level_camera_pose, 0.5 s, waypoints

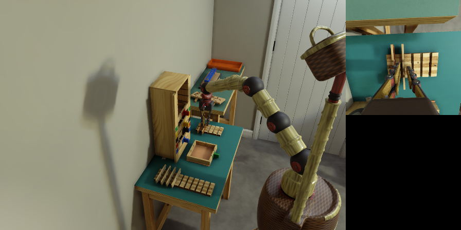R 196 1209 1659, 0 100 -1, 93 0 -37, 19. Base. Camera 1268, -2 56 82, 100 3 0
R549802665500600499593500463019 B500500500

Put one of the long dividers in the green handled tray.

R549806665500600499593500463000
